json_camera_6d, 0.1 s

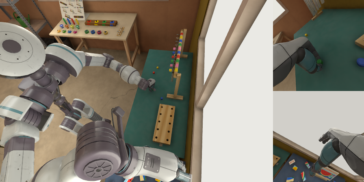R 70 231 450, 13 54 83, 96 15 -24, 119, tips 21 -14 152, 30 130 154, 6 130 155. L 155 -24 1466, 12 54 84, -41 80 -45, 9, tips 21 -36 153, 24 -77 155, 9 -54 93. Base. Camera 1253, -13 -54 -83
{"right": {"position": [0.070, 0.231, 0.450], "rotation": [0.254, -0.831, 0.495, 0.958, 0.148, -0.245], "gripper": 0.119, "thumb": [0.021, -0.014, 0.152], "index": [0.030, 0.130, 0.154], "middle": [0.006, 0.130, 0.155]}, "left": {"position": [0.155, -0.024, 1.466], "rotation": [0.905, 0.284, -0.316, -0.407, 0.795, -0.449], "gripper": 0.009, "thumb": [0.021, -0.036, 0.153], "index": [0.024, -0.077, 0.155], "middle": [0.009, -0.054, 0.093]}, "base": [0.000, 0.000, 0.000]}

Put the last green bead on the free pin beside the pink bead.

{"right": {"position": [0.070, 0.231, 0.450], "rotation": [0.254, -0.831, 0.495, 0.958, 0.148, -0.244], "gripper": 0.119, "thumb": [0.021, -0.014, 0.152], "index": [0.030, 0.130, 0.154], "middle": [0.006, 0.130, 0.155]}, "left": {"position": [0.156, -0.023, 1.467], "rotation": [0.905, 0.284, -0.318, -0.407, 0.795, -0.449], "gripper": 0.006, "thumb": [0.021, -0.037, 0.153], "index": [0.024, -0.073, 0.155], "middle": [0.009, -0.054, 0.093]}, "base": [0.000, 0.000, 0.000]}
